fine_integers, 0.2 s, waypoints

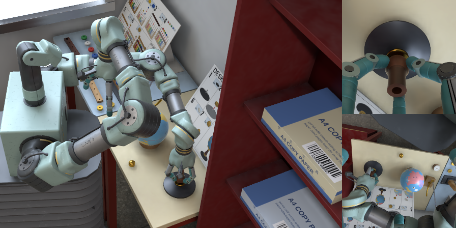R 251 6 427, 0 0 -100, 0 100 0, 142, tips 0 -82 147, 71 41 147, -71 41 147. L 498 -41 54, 0 0 -100, -96 -29 0, 27, tips 0 19 146, 20 -12 146, -18 -10 146. Base. Camera 242 -1192 1533, 12 70 -70, 99 -11 7
25069,566,42674,-46,-31393,-2,14210,0,-8182,14668,7071,4082,14673,-7072,4081,14673,49813,-4060,5387,25259,-18665,-84,2662,0,1935,14620,2038,-1184,14610,-1834,-1024,14611,0,0,0

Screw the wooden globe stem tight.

25134,547,42666,-49,-31398,1,14210,0,-8180,14669,7067,4079,14675,-7068,4079,14675,50015,-3930,5359,19350,-24729,-108,2732,0,2138,14636,2143,-1262,14622,-1973,-1089,14619,17,81,-8
